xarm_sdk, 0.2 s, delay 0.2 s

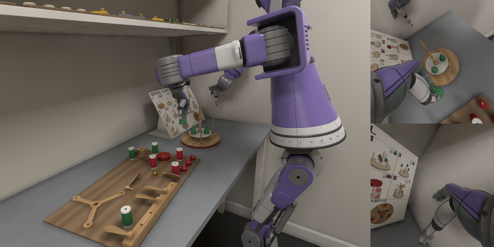R 490 -400 172, 27 -32 -91, 59 -69 42, 96, tips 15 -12 123, 21 106 124, 4 106 125, -13 107 122. L 456 39 166, -9 36 -93, -8 93 37, 11, tips 16 -25 125, 16 -58 126, 6 -45 62, -11 -43 56. Base. Camera -135 899 501, 53 -78 -33, -84 -54 -4
right.set_servo_cartesian([489.9, -399.6, 172.0, 155.2, 0.2, 40.2])
right.set_gripper_position(850)
right.move_thumb(14.9, -12.1, 123.0)
right.move_index(21.1, 105.7, 124.2)
right.move_middle(4.0, 106.3, 125.3)
right.move_ring(-12.5, 106.7, 121.6)
left.set_servo_cartesian([456.0, 38.7, 166.0, 158.6, -3.0, -173.7])
left.set_gripper_position(99)
left.move_thumb(15.8, -25.4, 124.7)
left.move_index(16.3, -57.9, 125.8)
left.move_middle(6.4, -45.3, 62.4)
left.move_ring(-10.7, -43.5, 55.8)
base.move(0.0, 0.0, 0.0)

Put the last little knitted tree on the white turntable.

right.set_servo_cartesian([489.9, -399.8, 171.9, 155.2, 0.3, 40.2])
right.move_thumb(14.9, -12.0, 123.1)
right.move_index(21.1, 105.6, 124.2)
right.move_ring(-12.6, 106.7, 121.6)
left.set_servo_cartesian([469.6, -23.5, 157.5, 167.0, -4.6, -189.4])
left.set_gripper_position(0)
left.move_thumb(17.0, -37.2, 121.8)
left.move_index(17.8, -47.9, 122.6)
left.move_middle(6.3, -45.2, 62.2)
left.move_ring(-10.8, -43.5, 55.8)
base.move(-0.1, 0.2, 0.0)
